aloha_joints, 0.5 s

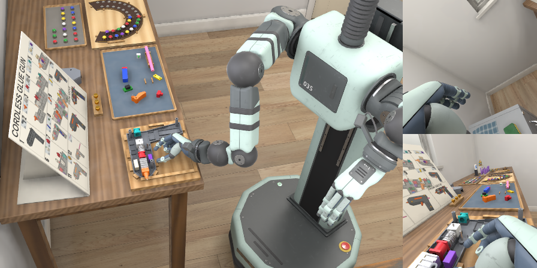R joints 106 -23 23 87 83 -7 144, 525 -202 39, 76 -37 -53, -43 -90 1, 19, tips 9 16 104, 13 59 105, 5 36 62, -8 34 55. L joints 170 61 50 120 79 -17 -37, 418 310 305, 0 0 -100, -100 0 0, 81, tips 13 10 103, 18 -89 104, 3 -89 105, -11 -90 102. Torso joints 666. Base. Camera 1007 569 1096, -44 -53 -73, -80 60 4
[2.974, 1.061, 0.867, 2.089, 1.383, -0.290, -0.643, 1.00, 0.013, 0.010, 0.103, 0.018, -0.089, 0.104, 0.003, -0.089, 0.105, -0.011, -0.090, 0.102, 1.846, -0.403, 0.408, 1.525, 1.457, -0.129, 2.508, 0.23, 0.009, 0.016, 0.104, 0.013, 0.059, 0.105, 0.005, 0.036, 0.062, -0.008, 0.034, 0.055, 0.666, 0.000, 0.000, 0.000]

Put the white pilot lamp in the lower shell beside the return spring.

[2.973, 1.060, 0.867, 2.089, 1.382, -0.289, -0.642, 1.00, 0.013, 0.010, 0.103, 0.018, -0.089, 0.104, 0.003, -0.089, 0.105, -0.011, -0.090, 0.102, 1.872, -0.404, 0.428, 1.552, 1.467, -0.139, 2.515, 0.20, 0.011, 0.019, 0.104, 0.013, 0.059, 0.105, 0.005, 0.036, 0.063, -0.008, 0.034, 0.055, 0.666, 0.000, 0.000, 0.000]
